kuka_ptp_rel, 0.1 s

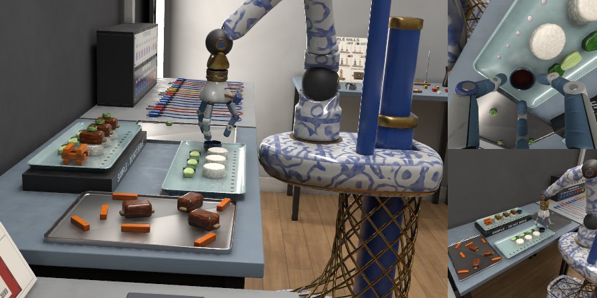R joints -76 14 -55 129 13 43 -1, 367 135 63, 3 -4 -100, 97 23 2, 60, tips 0 -38 146, 33 19 146, -33 19 146. Torso joints 499. Base. Camera 290 1780 450, 3 -97 -26, -100 -4 5

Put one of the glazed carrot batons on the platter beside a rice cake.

PTP_REL {A1 -1.30, A2 -0.57, A3 -0.61, A4 -0.74, A5 -0.84, A6 1.16, A7 2.41}
GRIP(54.2)
SET_thumb({thumb_x 0.0, thumb_y 5.0, thumb_z 0.0})
SET_index({index_x -4.1, index_y -2.1, index_z 0.1})
SET_middle({middle_x 5.0, middle_y -2.1, middle_z 0.1})
